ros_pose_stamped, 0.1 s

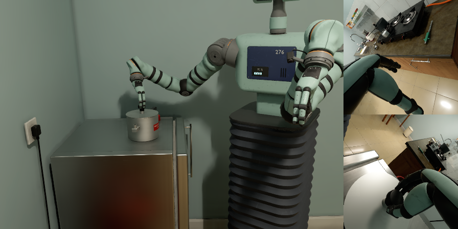R 225 -548 1008, 0 0 -100, 71 71 0, 31, tips 13 16 105, 20 60 105, 5 60 105. L 529 224 1144, 0 0 -100, -100 0 0, 81, tips 13 10 103, 18 -89 104, 3 -90 105. Base. Camera 1266 374 1349, -78 -56 -27, -58 82 -3
right_pose: {position: {x: 0.2248, y: -0.5483, z: 1.0077}, orientation: {x: 0.381, y: 0.924, z: -0.002, w: 0.000}}
right_gripper: {position: 0.0307}
right_thumb: {thumb_x: 0.0130, thumb_y: 0.0164, thumb_z: 0.1048}
right_index: {index_x: 0.0200, index_y: 0.0599, index_z: 0.1053}
right_middle: {middle_x: 0.0055, middle_y: 0.0597, middle_z: 0.1054}
left_pose: {position: {x: 0.5286, y: 0.2240, z: 1.1439}, orientation: {x: 0.707, y: -0.707, z: -0.002, w: 0.001}}
left_gripper: {position: 0.0806}
left_thumb: {thumb_x: 0.0128, thumb_y: 0.0103, thumb_z: 0.1033}
left_index: {index_x: 0.0178, index_y: -0.0890, index_z: 0.1043}
left_middle: {middle_x: 0.0035, middle_y: -0.0895, middle_z: 0.1052}
base: {forward: 0.0000, left: 0.0000, turn_left: 0.000}

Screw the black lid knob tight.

right_pose: {position: {x: 0.2249, y: -0.5484, z: 1.0068}, orientation: {x: 0.453, y: 0.892, z: -0.002, w: -0.001}}
right_gripper: {position: 0.0144}
right_thumb: {thumb_x: 0.0130, thumb_y: 0.0294, thumb_z: 0.1018}
right_index: {index_x: 0.0190, index_y: 0.0559, index_z: 0.1043}
right_middle: {middle_x: 0.0055, middle_y: 0.0557, middle_z: 0.1034}
left_pose: {position: {x: 0.5286, y: 0.2238, z: 1.1439}, orientation: {x: 0.707, y: -0.707, z: -0.002, w: 0.001}}
